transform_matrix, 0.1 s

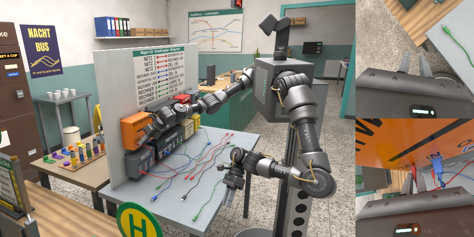R 756 85 1090, 68 4 -73, -38 -83 -41, 11. L 335 396 955, 33 47 -82, 26 -88 -39, 24. Base. Camera 463 1253 1622, 8 -95 -32, -100 -7 -3
right matrix: 0.626 -0.384 0.679 0.756 -0.557 -0.830 0.044 0.085 0.546 -0.406 -0.733 1.090; gripper: 0.011
left matrix: 0.908 0.262 0.327 0.335 0.087 -0.881 0.466 0.396 0.410 -0.394 -0.822 0.955; gripper: 0.024
base: 0.000 0.000 0.000

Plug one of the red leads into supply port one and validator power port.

right matrix: 0.615 -0.385 0.688 0.766 -0.561 -0.827 0.039 0.080 0.554 -0.410 -0.725 1.089; gripper: 0.000
left matrix: 0.909 0.262 0.324 0.338 0.087 -0.880 0.466 0.395 0.407 -0.396 -0.823 0.954
